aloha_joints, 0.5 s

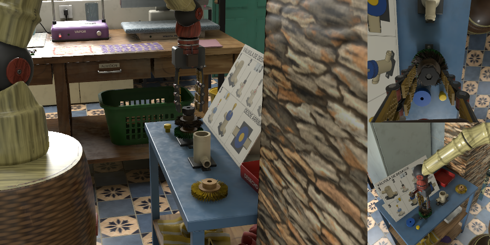R joints -43 23 33 77 0 47 126, 494 428 124, -1 -1 -100, -99 -11 1, 50. Torso joints 247. Camera 229 -1057 588, 16 93 -33, 99 -17 -1
[-0.745, 0.400, 0.573, 1.346, -0.001, 0.825, 2.202, 0.38, 0.247]

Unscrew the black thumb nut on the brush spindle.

[-0.744, 0.402, 0.570, 1.346, 0.004, 0.827, 2.854, 0.24, 0.247]
